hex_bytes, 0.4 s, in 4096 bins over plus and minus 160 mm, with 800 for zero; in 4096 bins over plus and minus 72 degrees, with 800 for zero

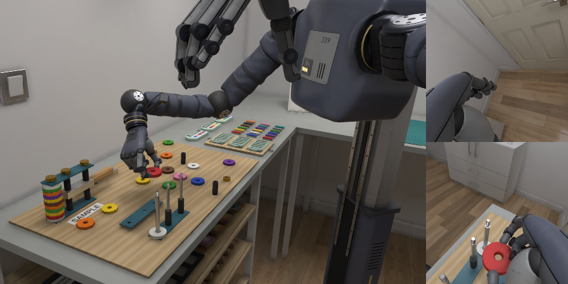R -141 427 883, 45 88 -11, -24 0 -97, 26, tips 16 19 107, 16 75 107, 6 45 62, -10 43 56, -22 42 51. L 33 61 379, 0 100 0, 96 0 29, 96, tips 15 12 123, 21 -106 124, 4 -106 125, -13 -107 122, -28 -104 102. Camera 1423, 1 35 94, 100 -4 0

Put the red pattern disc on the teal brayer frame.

9AFAFB81488D7FE6FAE35800800800800800800800800800800800800800800800800800800800800800000800800800800800800800800800800800800800800800
